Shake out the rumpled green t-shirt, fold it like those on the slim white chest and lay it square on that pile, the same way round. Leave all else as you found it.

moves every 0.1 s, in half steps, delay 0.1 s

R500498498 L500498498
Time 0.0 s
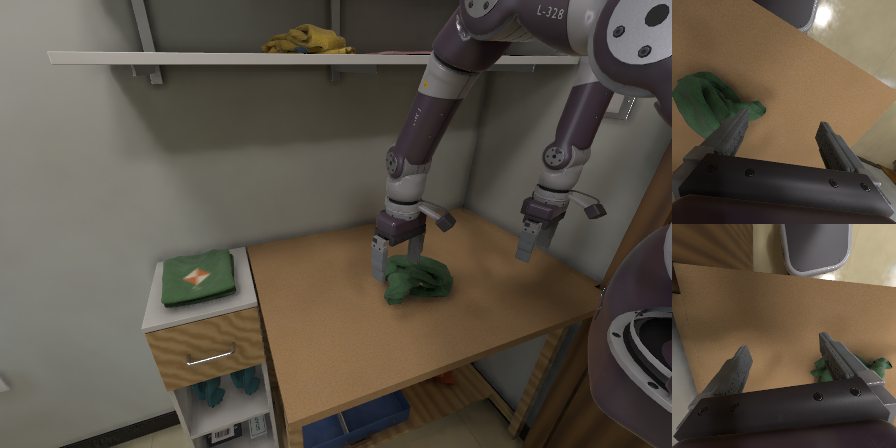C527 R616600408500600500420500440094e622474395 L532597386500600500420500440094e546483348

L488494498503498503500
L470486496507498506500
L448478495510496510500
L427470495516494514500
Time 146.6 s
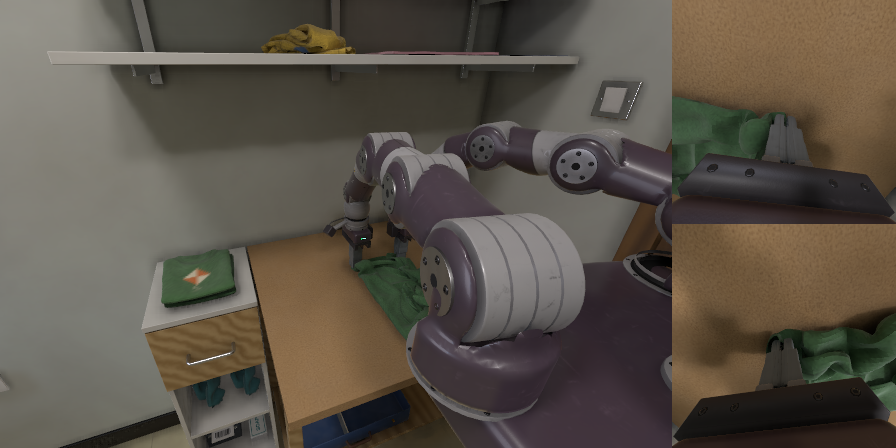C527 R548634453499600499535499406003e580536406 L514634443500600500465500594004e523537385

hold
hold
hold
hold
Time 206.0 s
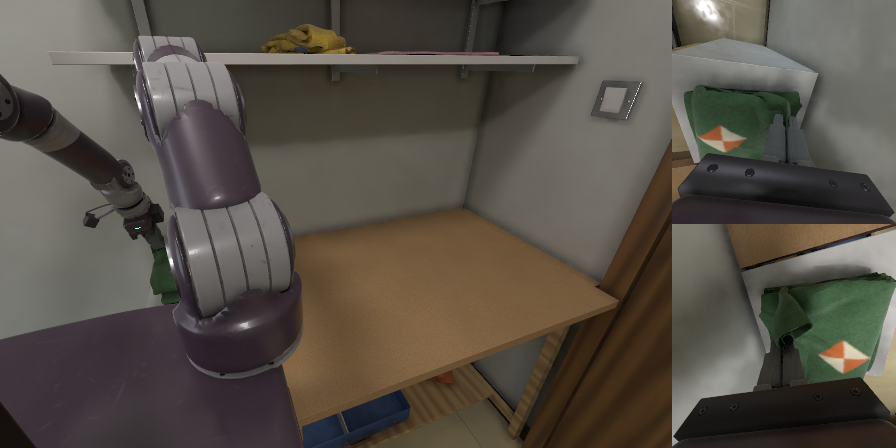C527 R407606435482593531533536412006e442504373 L384606426500593536467466588006e384510350

hold
hold
hold
R504490493 L504490491
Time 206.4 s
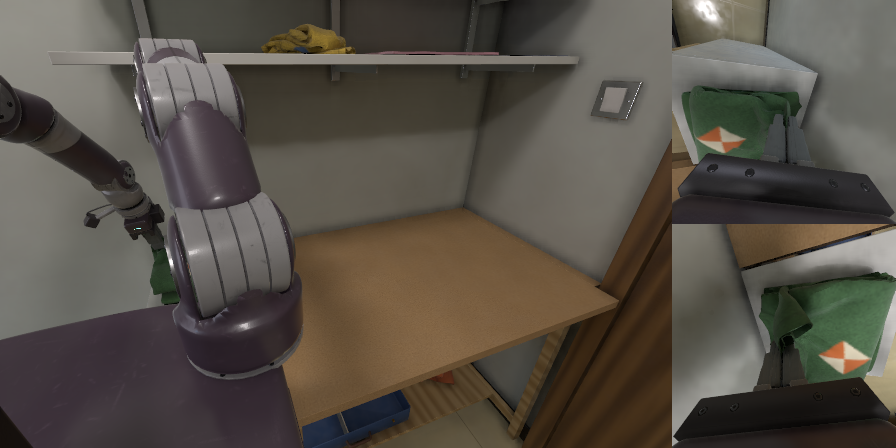C527 R407606435482593531533535412006e442504373 L384606426500593536467466588006e384510350

R505482485 L506480481
R509472477502496500500 L510468471502498498500
R510464471504494501500 L513462466503496497500
R513462468502496498500 L514462462501496496500
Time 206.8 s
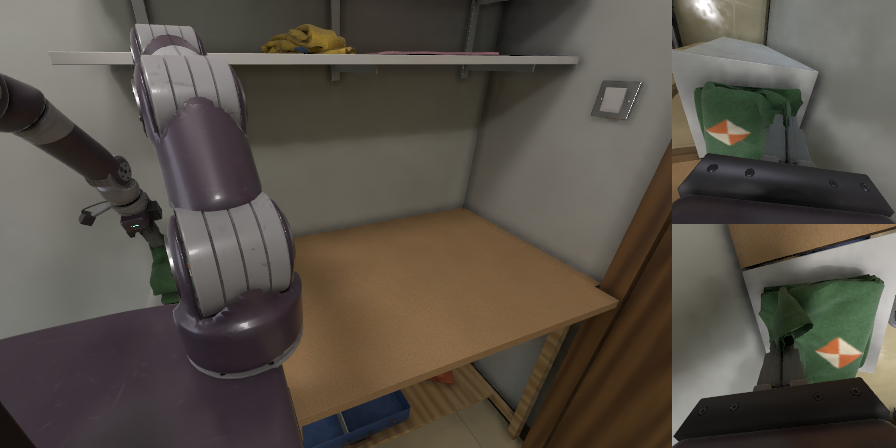C527 R409601431481593532535537414006e444498369 L386600421500593538465465587006e385503346

R511464470502496498500 L514462462501496496500
R511466470502494498500 L514462464501496496500
R513466468502494498500 L516462464500496498500
R513464468502494498500 L516464463501494496500
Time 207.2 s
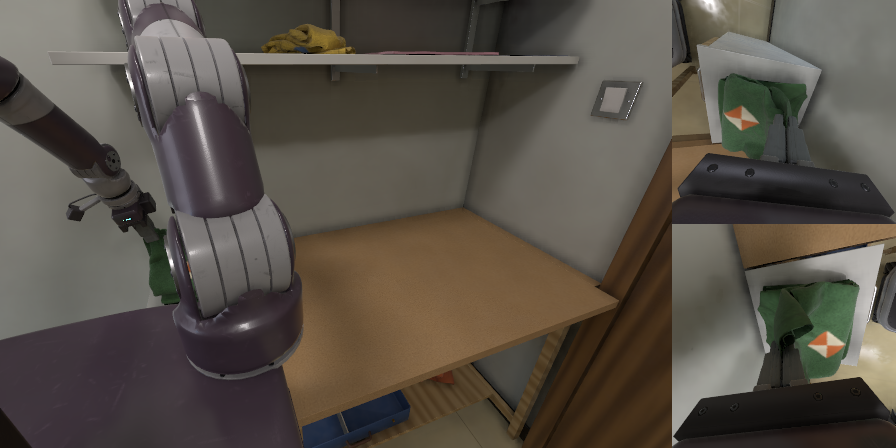C527 R412593424481592534538539416006e447490362 L389592413501592539461464585006e387494338

R513462470502492498500 L517462461501492494500
R513462470502492498500 L517462461499492494500
R513464468502492498500 L517462461499492494500
R513468468503490497500 L517466461501492494500
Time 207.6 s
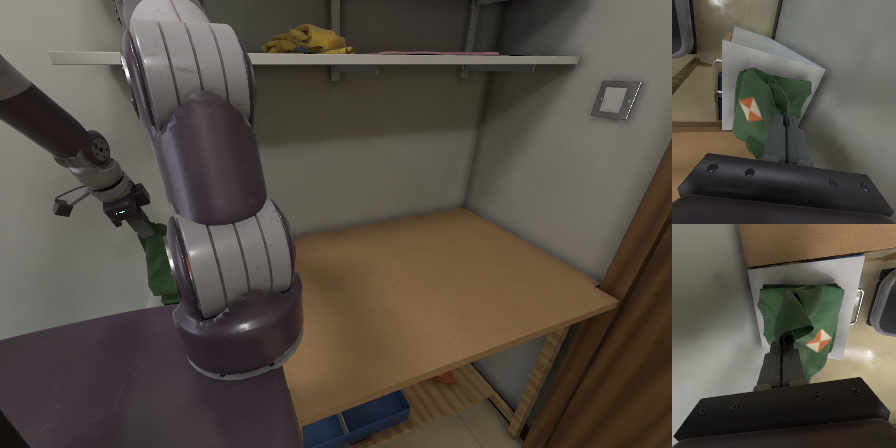C527 R414585417479591535544541420006e451483355 L393584405503592540455465582006e388486330

R513470466503490497500 L519470459501492494500
R514474462501490496500 L519476457497492493500
R515480460499490496500 L520480453495490493500
R515484458499490496500 L523484452497490493500
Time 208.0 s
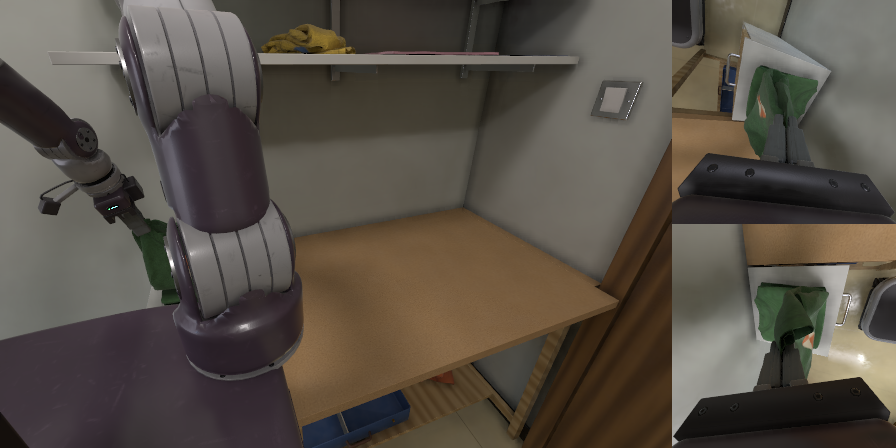C527 R418580410479592534551540424006e454477348 L397579396504592540448468579006e389480321

R516486454501490496500 L523486450497490493500
R519494451499490496500 L523492448495492493500
R519502451497492495500 L523500448493492494500
R515514460495496495500 L520512453493494494500
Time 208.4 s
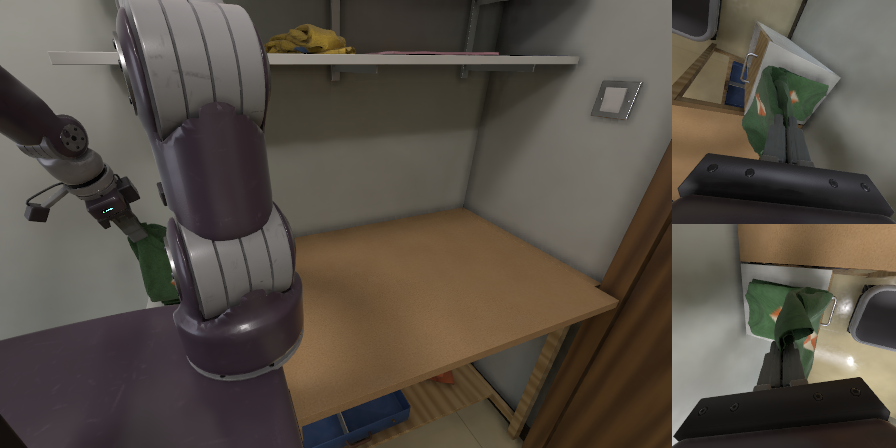C527 R421579401480592533556539427006e457474343 L401578386505592539442471576006e390477315

R512524474493498496500 L516524464493496496500
R505526487495498497500 L508528479492498498500
R501524494 L504526493494498499500
R500514498 L500516498
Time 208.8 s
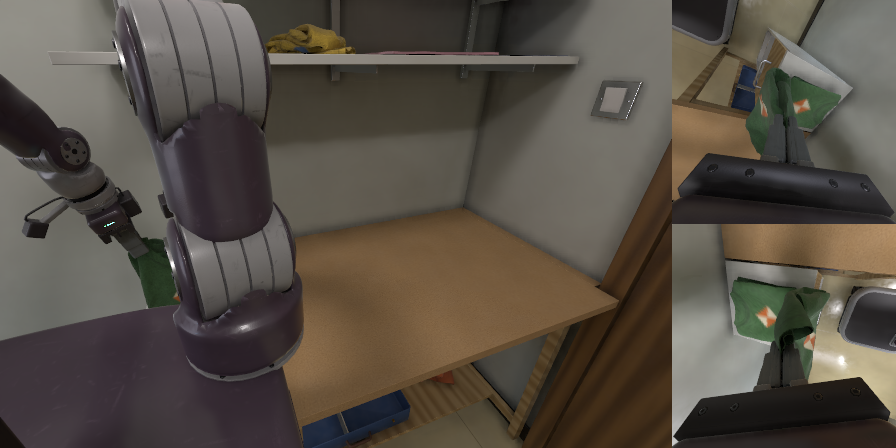C527 R423584396482594529559534427006e457475343 L404583380506594534440476576006e391477314

R500504498
hold
hold
hold
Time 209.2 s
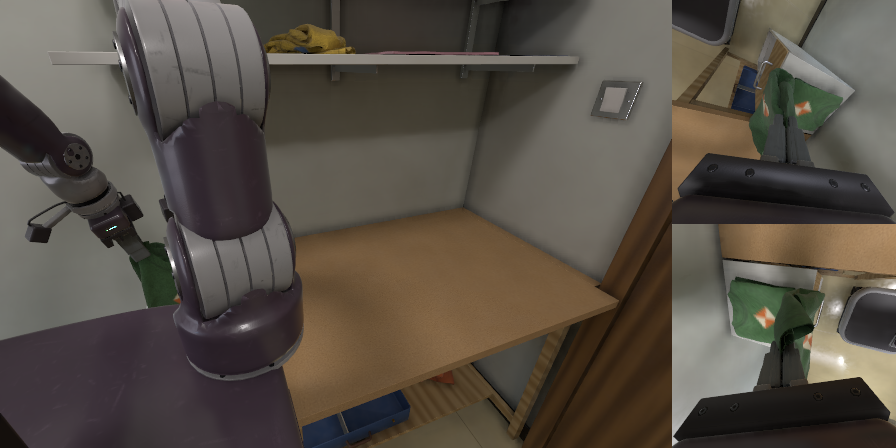C527 R423585396482594529559534427006e456476344 L404584380506594534439477576006e392478316

hold
hold
hold
hold
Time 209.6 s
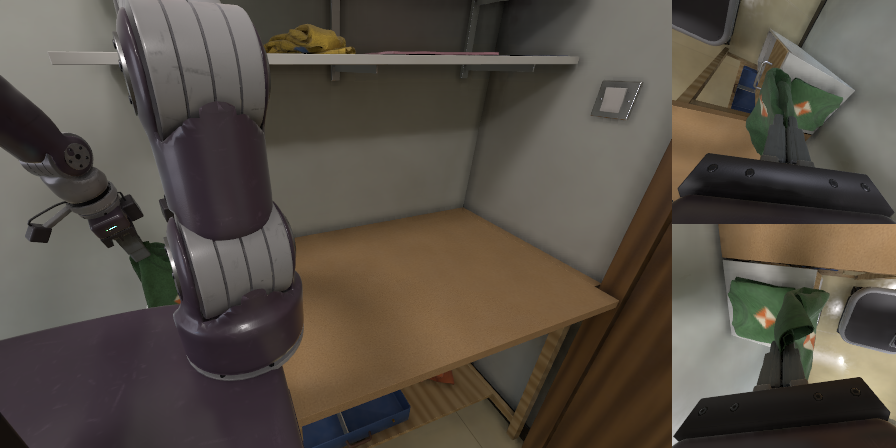C527 R423585396482594529559534427006e456476344 L404584380506594534439477576006e392478316

hold
hold
hold
hold
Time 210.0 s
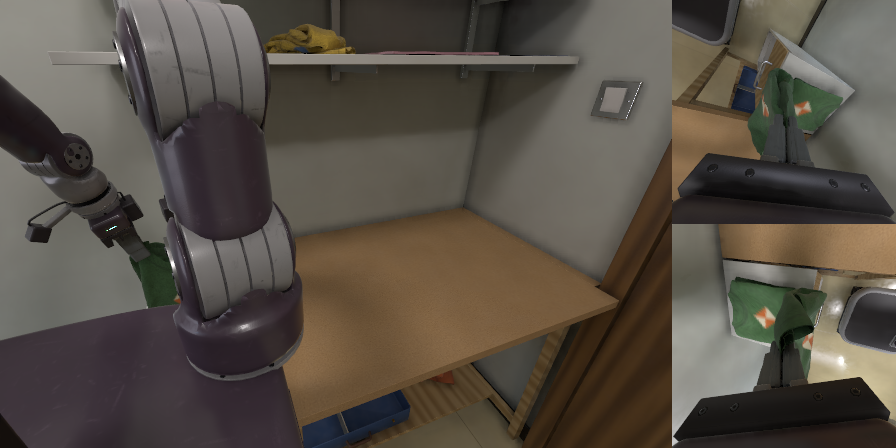C527 R423585396482594529559534427006e456476344 L404584380506594534439477576006e392478316

hold
hold
hold
hold
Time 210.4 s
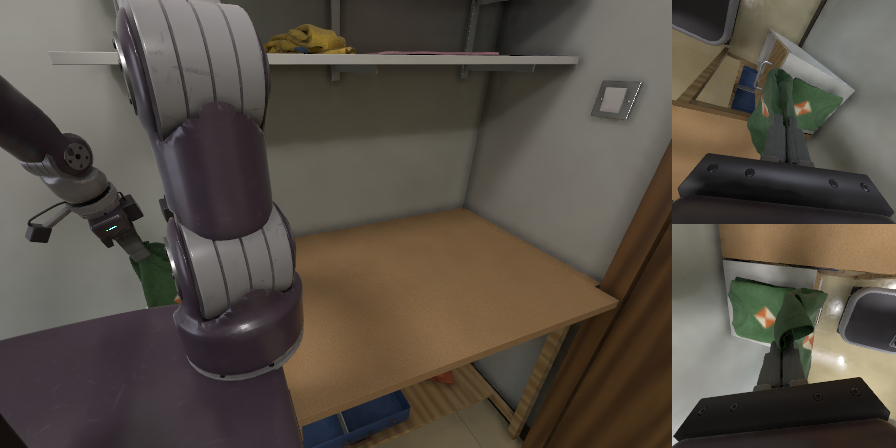C527 R423585396482594529559534427006e456476344 L404584380506594534439477576006e392478316

hold
R497496505 L496496507
R495494515500502502500 L492494519502504502500
R490494527502506502500 L487494530503506503500
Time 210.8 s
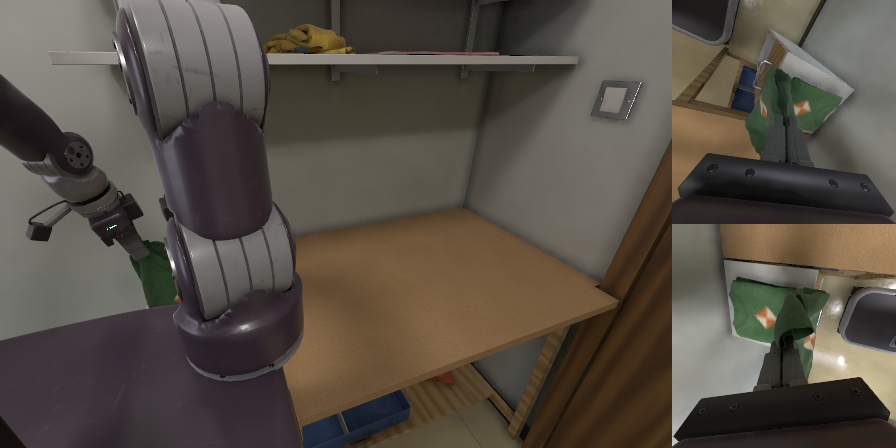C527 R422585398481594529558535426006e456476345 L403584382506594534440476577006e391479317

R489496532503508503500 L486496538505506503500
R486496536503508503500 L483496541505506505500
R486496536503506505500 L481496541505508505500
R487498534503508505500 L482498539505508505500
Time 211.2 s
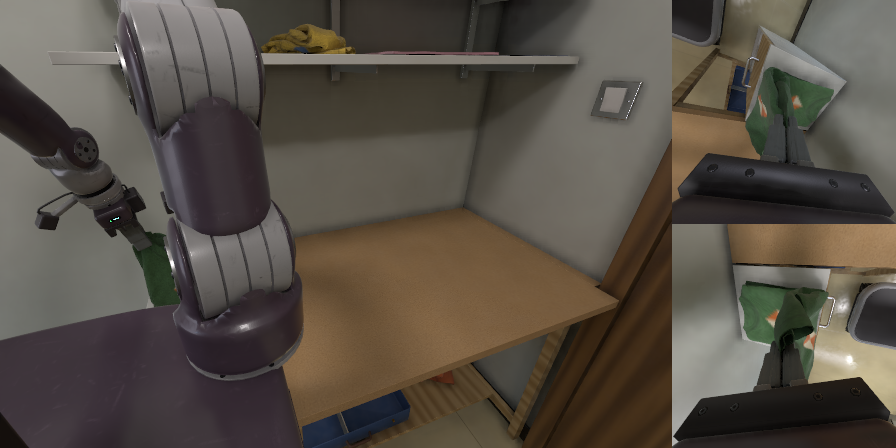C527 R420584405481593531553536424006e454478348 L400583390505593536445473579006e391480320

R485502534503508505500 L482502539505508505500
R485506534501508504500 L482506539505508507500
R485508534501510504500 L482508539505508507500
R487510534503510505500 L482510539505508505500
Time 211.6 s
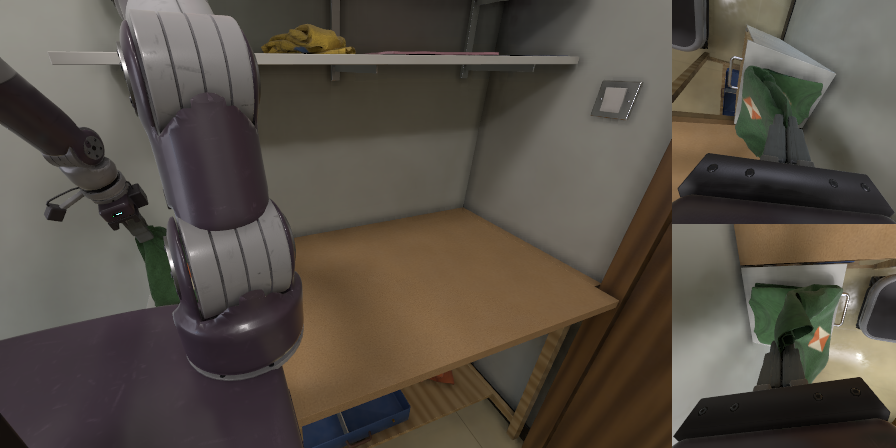C527 R416586414480592533546539420006e451482354 L395585401503592539452468581006e389484328

R485512532503508505500 L482512537505508505500
R486514530501506504500 L482514535503508505500
R486516530500506502500 L482516535503506505500
R486518528500506502500 L482520535501506504500
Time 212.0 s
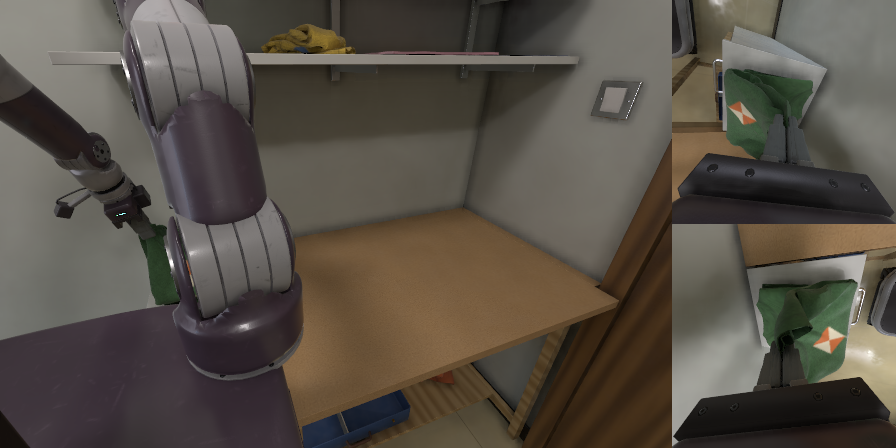C527 R413590421480592535541540418006e448487359 L391588409502592540458464583006e387490334

R486520526500506502500 L483522533501506506500
R488520526500506502500 L483522531501506504500
R489522524500506502500 L484522529501506504500
R487522524498506502500 L486524530499504504500
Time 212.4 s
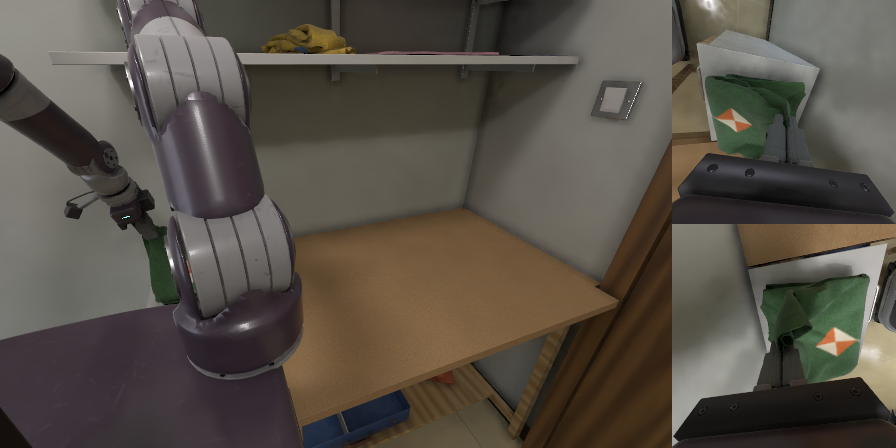C527 R410595427480592535537540416006e445492365 L387594417501592540463463585006e386496341

R487524524 L486526530499502504500
R489526522498502500500 L484530527499502504500
R490524520498504500500 L486530526498502502500
R491520514 L490522520498502502500
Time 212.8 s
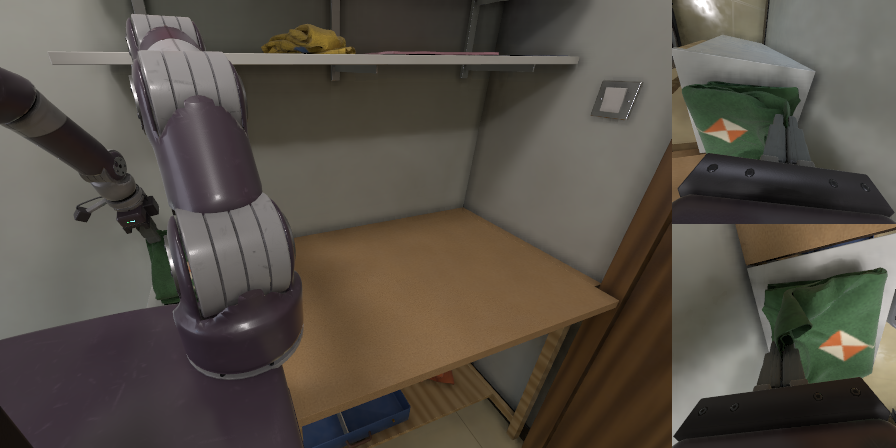C527 R407601433481593533535537414006e443499370 L384601424500593538465465587006e384504347

R494514509500502500500 L494516511500502502500
R497506503 L497506503
L500500500
R500496498
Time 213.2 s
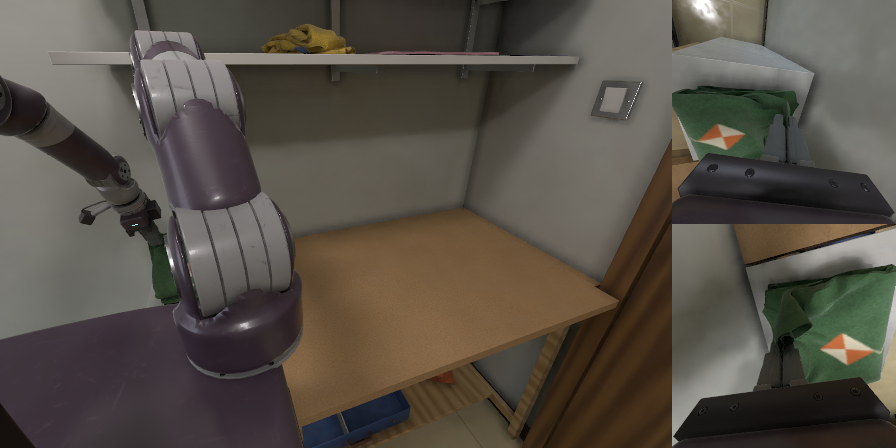C527 R406603434482593533534537414006e442502371 L383603426500593537466465587006e384507349

L500498498
hold
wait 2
R500500500498502500500 L500500500500502502500
R500502502 L498502502498502502500
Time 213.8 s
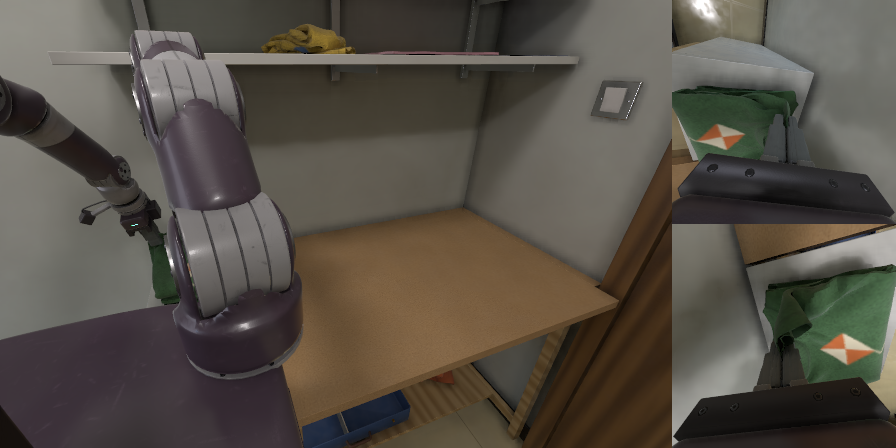C527 R406603434482593533534537414006e442502371 L383603426499593537466465587006e384507349

R500504502498502502500 L497504505498502502500
R500506502496504501500 L497506505498504502500
R500506502 L499506506498504502500
R500504502498502500500 L497506505498502502500
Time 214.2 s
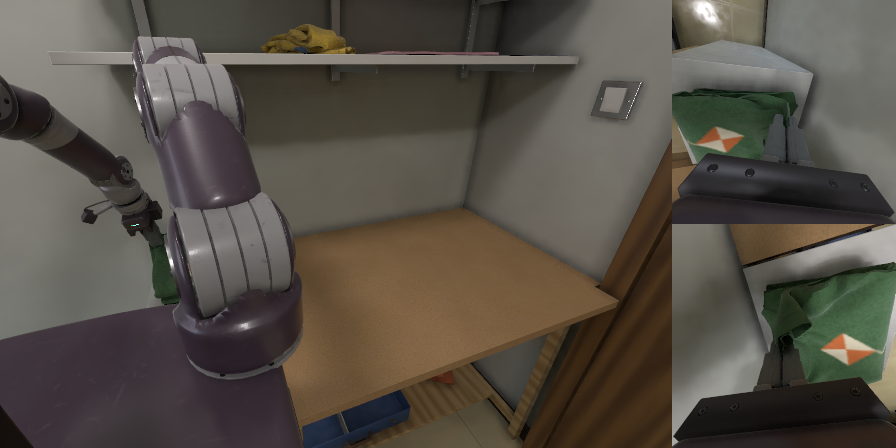C527 R406604436482594530532535412006e441503373 L383604427499593536468466589006e384509350

R500506502498502500500 L497506505498502502500
R500506502496504499500 L497506503498504502500
R497504503 L497506503498504502500
R497504503498502500500 L497506505498502502500
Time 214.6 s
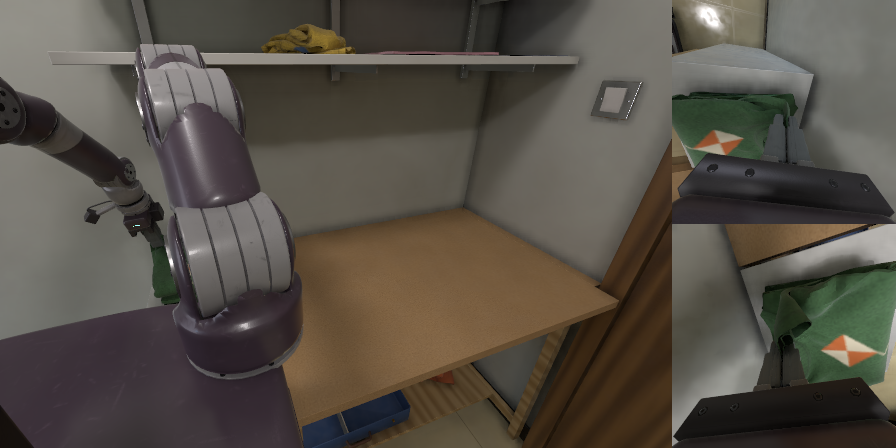C527 R406606437483594529530533410006e441506374 L382607429499594533471468590006e383513352

R499506504498504500500 L497506505498502502500
R499506504498504500500 L499506504496504501500
R500508502496502499500 L499506504
R500506502496502499500 L497506505498502500500
